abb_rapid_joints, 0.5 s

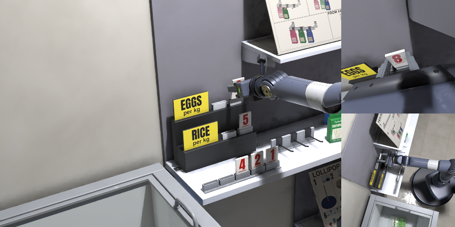R joints 35 10 89 -14 12 15, 522 -337 228, 74 -58 -34, -62 -79 -1, 43. Torso joints 327. Base. Camera -35 1196 914, 42 -80 -43, -90 -44 -7
MoveAbsJ [35.0,10.2,88.5,-14.1,11.7,15.2], vmax, fine, tool0;
g_MoveTo 42.8;
Set_torso [326.9];
Set_base [0.0,0.0,0.0];

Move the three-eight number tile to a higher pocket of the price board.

MoveAbsJ [35.5,11.8,86.9,-12.4,11.6,13.3], vmax, fine, tool0;
g_MoveTo 33.7;
Set_base [0.1,-0.1,0.0];
